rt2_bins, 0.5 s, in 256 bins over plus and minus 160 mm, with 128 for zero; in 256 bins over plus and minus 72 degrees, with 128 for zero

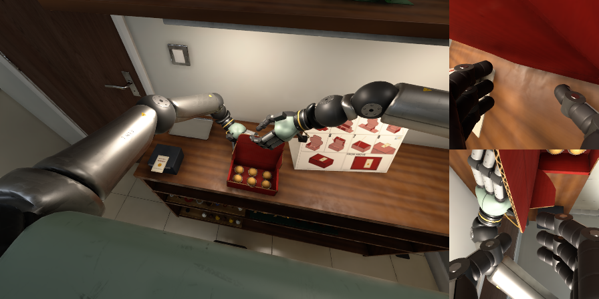R 526 -34 253, 18 66 -73, -98 5 -20, 28, tips 0 -23 145, 23 22 146, 0 22 146, -23 22 146. L 570 -23 80, -44 -74 -51, -24 64 -73, 69, tips 0 44 145, 23 -43 146, 0 -43 147, -23 -43 147. Base. Head 11 55. Camera 126 12 708, 56 11 -82, 19 -98 0

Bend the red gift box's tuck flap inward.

0 129 128 127 128 128 128 199 128 128 128 128 128 128 128 128 128 128 128 128 128 128 128 128 128 128 115 128 128 128 128 128 128 128 128 128 128 128 128 128 128 128 128 128
